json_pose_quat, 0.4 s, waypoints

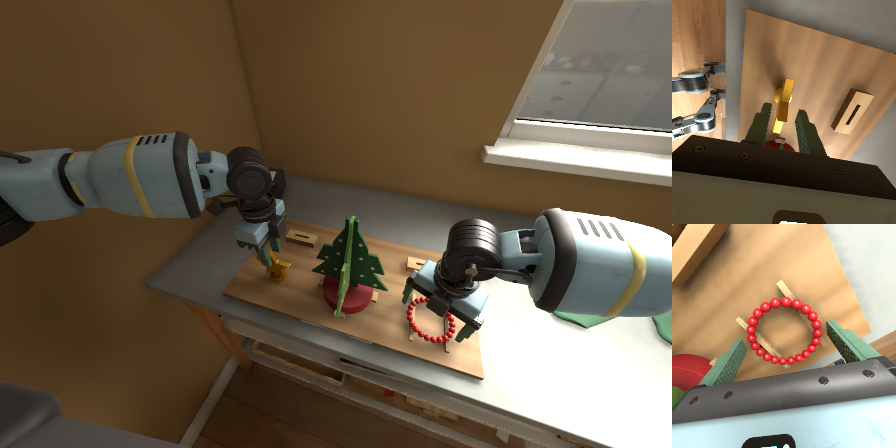R 469 -148 803, 0 0 -100, -55 -84 0, 109. L 524 218 865, 0 0 -100, 99 -14 0, 34. Base. Head 10 42. Camera 214 14 1264, 73 12 -67, 17 -99 0
{"right": {"position": [0.469, -0.148, 0.803], "rotation": [0.001, -0.959, 0.285, 0.002], "gripper": 0.109}, "left": {"position": [0.524, 0.218, 0.865], "rotation": [0.002, -0.753, -0.657, 0.000], "gripper": 0.034}, "base": [0.000, 0.000, 0.000], "head": [0.168, 0.732]}

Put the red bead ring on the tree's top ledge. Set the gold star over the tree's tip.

{"right": {"position": [0.470, -0.149, 0.794], "rotation": [0.002, -0.959, 0.284, 0.001]}, "left": {"position": [0.523, 0.218, 0.830], "rotation": [0.001, -0.754, -0.657, 0.000]}, "head": [0.170, 0.732]}
